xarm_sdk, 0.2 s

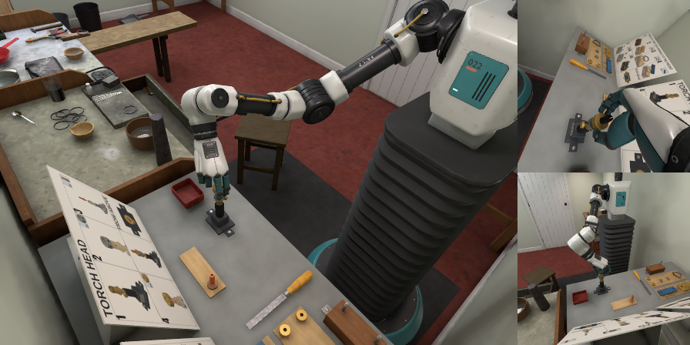R 564 -304 162, 0 0 -100, 33 94 -1, 34, tips 15 23 124, 24 71 125, 6 71 126, -10 43 56, -22 42 51. Base. Camera 888 204 828, -47 -52 -71, -78 63 6
arm.set_servo_cartesian([563.8, -304.5, 162.2, -179.7, -0.1, 160.5])
arm.set_gripper_position(297)
arm.move_thumb(15.5, 22.6, 124.5)
arm.move_index(23.8, 71.4, 125.1)
arm.move_middle(5.7, 70.8, 125.6)
arm.move_ring(-10.0, 43.3, 55.7)
arm.move_little(-22.1, 41.7, 50.7)
base.move(0.0, 0.0, 0.0)

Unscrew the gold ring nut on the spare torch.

arm.set_servo_cartesian([563.0, -304.1, 161.5, -179.7, -0.1, 136.0])
arm.set_gripper_position(329)
arm.move_thumb(15.4, 20.6, 124.5)
arm.move_index(23.9, 72.9, 125.2)
arm.move_middle(5.7, 73.8, 125.6)
arm.move_ring(-10.0, 41.3, 59.7)
arm.move_little(-22.1, 40.7, 53.7)
base.move(0.0, 0.2, 0.0)
